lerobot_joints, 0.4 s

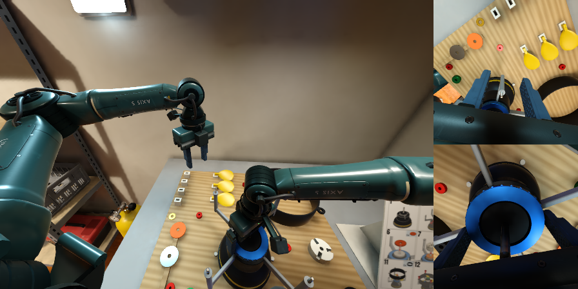R joints 97 10 -107 110 -88 73 -136, 334 23 145, 0 1 -100, -81 59 1, 107. L joints 107 51 -95 108 -77 95 119, 429 220 290, 0 0 -100, 88 -47 0, 46. Torso joints 432. Base. Camera 113 32 581, 79 30 -54, 35 -94 0
{"right_j1.pos": 97.2, "right_j2.pos": 10.3, "right_j3.pos": -106.8, "right_j4.pos": 109.8, "right_j5.pos": -88.3, "right_j6.pos": 72.7, "right_j7.pos": -135.9, "right_grip.pos": 98, "left_j1.pos": 107.4, "left_j2.pos": 51.4, "left_j3.pos": -95.0, "left_j4.pos": 108.2, "left_j5.pos": -77.1, "left_j6.pos": 94.8, "left_j7.pos": 118.8, "left_grip.pos": 42, "t1.pos": 432.3, "forward.pos": 0.0, "left.pos": 0.0, "turn_left.pos": 0.0}

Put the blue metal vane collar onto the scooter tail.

{"right_j1.pos": 97.2, "right_j2.pos": 10.3, "right_j3.pos": -106.8, "right_j4.pos": 109.9, "right_j5.pos": -88.5, "right_j6.pos": 73.2, "right_j7.pos": -99.3, "right_grip.pos": 92, "left_j1.pos": 107.4, "left_j2.pos": 51.4, "left_j3.pos": -95.0, "left_j4.pos": 108.3, "left_j5.pos": -77.1, "left_j6.pos": 94.8, "left_j7.pos": 118.8, "left_grip.pos": 42, "t1.pos": 432.3, "forward.pos": 0.0, "left.pos": -0.1, "turn_left.pos": 0.0}
